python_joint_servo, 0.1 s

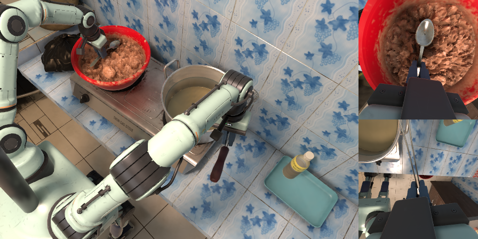R joints 3 12 0 81 -30 81 -18, 372 -342 414, -4 -18 -98, 32 -93 15, 10. L joints 3 26 -12 91 -15 42 -1, 439 324 234, 17 1 -99, 11 -99 1, 10. Torso joints 289. Camera -25 -433 1169, 41 28 -87, 64 -76 5
right.servo_j([0.046, 0.203, 0.005, 1.413, -0.529, 1.415, -0.314])
right.gripper.move(0.010)
left.servo_j([0.054, 0.453, -0.214, 1.593, -0.256, 0.726, -0.011])
left.gripper.move(0.010)
torso.move(0.289)

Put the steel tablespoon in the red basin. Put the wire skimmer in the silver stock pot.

right.servo_j([0.017, 0.217, 0.018, 1.416, -0.558, 1.444, -0.312])
right.gripper.move(0.000)
left.servo_j([0.076, 0.479, -0.211, 1.588, -0.247, 0.697, -0.026])
left.gripper.move(0.000)
